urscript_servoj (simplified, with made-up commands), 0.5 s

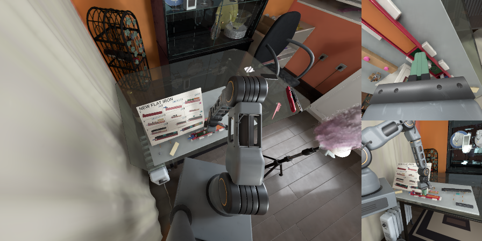R joints -10 51 113 1 17 -85, 447 67 47, -1 0 -100, -100 -7 1, 0. Torso joints 565. Base. Head 12 58. Camera 7 181 828, 52 11 -85, 21 -98 0
servoj([-0.1699, 0.8909, 1.9688, 0.0133, 0.2881, -1.4859])
rq_move(255)
set_torso([0.565])
set_base([0.000, 0.000, 0.0000])
set_head([0.2080, 1.0127])

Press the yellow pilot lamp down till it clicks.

servoj([-0.1705, 0.9220, 1.9490, 0.0136, 0.2782, -1.4856])
set_base([0.000, 0.000, -0.0002])
